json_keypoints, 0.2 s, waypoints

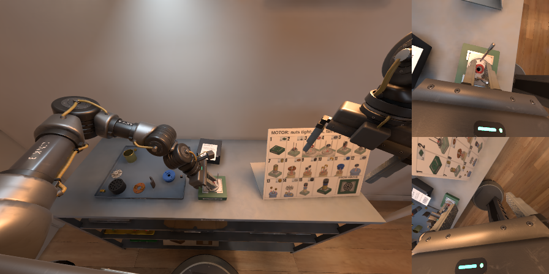R 359 -267 340, 0 0 -100, -64 -77 0, 110. L 430 11 62, 5 -60 -80, -100 -9 0, 20. Base. Camera 133 9 589, 73 8 -67, 11 -99 0
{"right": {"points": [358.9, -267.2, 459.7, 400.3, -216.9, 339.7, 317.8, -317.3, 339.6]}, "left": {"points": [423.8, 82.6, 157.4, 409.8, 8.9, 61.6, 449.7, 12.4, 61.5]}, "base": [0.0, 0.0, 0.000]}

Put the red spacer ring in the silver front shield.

{"right": {"points": [359.4, -267.2, 459.5, 400.7, -216.9, 339.6, 318.1, -317.4, 339.5]}, "left": {"points": [423.9, 82.6, 155.3, 402.5, 8.2, 59.5, 457.3, 13.1, 59.3]}}
